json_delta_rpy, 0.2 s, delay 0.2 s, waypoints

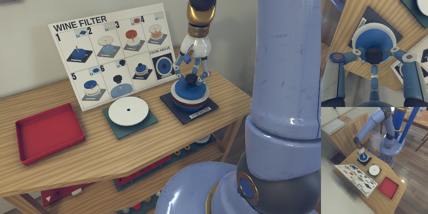R 421 -215 123, 0 0 -100, 100 -7 0, 49, tips 0 -32 147, 28 16 147, -28 16 147. Base. Camera 64 228 526, 54 -46 -70, -65 -76 0

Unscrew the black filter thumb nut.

{"arm": {"position": {"x": 0.2, "y": -0.2, "z": 0.4}, "rotation": {"roll": -0.1, "pitch": 0.0, "yaw": -49.1}, "thumb": {"thumb_x": 0.0, "thumb_y": 0.5, "thumb_z": 0.1}, "index": {"index_x": 0.3, "index_y": 0.2, "index_z": 0.1}, "middle": {"middle_x": 0.3, "middle_y": 0.1, "middle_z": 0.1}}, "base": {"forward": 0.5, "left": 0.0, "turn_left": 0.0}}
